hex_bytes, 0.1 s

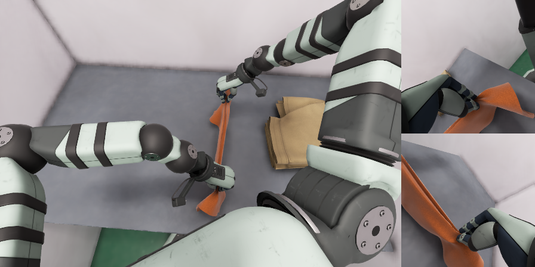R 86 557 457, 0 100 -1, -100 0 8, 0, tips 14 28 104, 18 42 105, 3 39 105, -11 38 102. L 54 556 141, 0 100 1, -100 0 9, 1, tips 12 -27 105, 18 -41 105, 3 -41 106, -11 -40 103. Base. Head -26 60. Camera 1509, 0 87 49, 100 0 0

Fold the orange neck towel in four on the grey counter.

800800800800800800FF0800800800800800800800800800800800800800800800800800800FFF800800800800800800800800800800800800800800800800800
